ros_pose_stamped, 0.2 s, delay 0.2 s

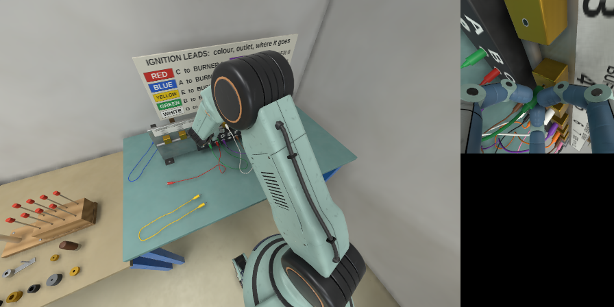R 627 34 987, 68 -36 -64, 32 -64 70, 9, tips 0 -14 132, 8 4 129, -12 7 132. Base. Camera 39 181 1547, 57 -24 -78, -38 -92 0
pose: {position: {x: 0.6274, y: 0.0337, z: 0.9866}, orientation: {x: 0.858, y: 0.293, z: 0.289, w: 0.308}}
gripper: {position: 0.0086}
thumb: {thumb_x: 0.0000, thumb_y: -0.0144, thumb_z: 0.1321}
index: {index_x: 0.0081, index_y: 0.0041, index_z: 0.1293}
middle: {middle_x: -0.0116, middle_y: 0.0066, middle_z: 0.1321}
base: {forward: 0.0000, left: 0.0000, turn_left: 0.000}

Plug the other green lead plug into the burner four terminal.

pose: {position: {x: 0.6330, y: 0.0336, z: 0.9861}, orientation: {x: 0.856, y: 0.290, z: 0.295, w: 0.311}}
gripper: {position: 0.0000}
thumb: {thumb_x: 0.0000, thumb_y: -0.0086, thumb_z: 0.1292}
index: {index_x: 0.0080, index_y: 0.0040, index_z: 0.1300}
middle: {middle_x: -0.0059, middle_y: -0.0008, middle_z: 0.1260}
base: {forward: 0.0001, left: 0.0000, turn_left: 0.000}
